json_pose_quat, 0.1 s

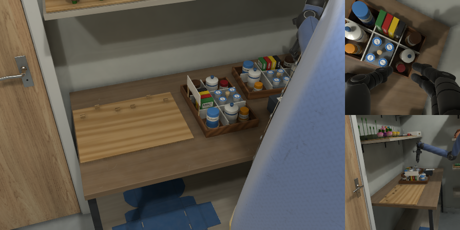R 424 -1001 179, 8 -21 -98, -37 -91 16, 46, tips 0 -36 177, 15 33 178, -15 33 178. Base. Camera 2 521 1021, 48 -62 -63, -80 -60 -2
{"arm": {"position": [0.424, -1.001, 0.179], "rotation": [0.094, 0.977, -0.185, 0.057], "gripper": 0.046, "thumb": [0.000, -0.036, 0.177], "index": [0.015, 0.033, 0.178], "middle": [-0.015, 0.033, 0.178]}, "base": [0.000, 0.000, 0.000]}

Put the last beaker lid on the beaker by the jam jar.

{"arm": {"position": [0.411, -0.972, 0.176], "rotation": [0.053, 0.980, -0.186, 0.037], "gripper": 0.050, "thumb": [0.000, -0.037, 0.176], "index": [0.015, 0.035, 0.178], "middle": [-0.015, 0.035, 0.178]}}
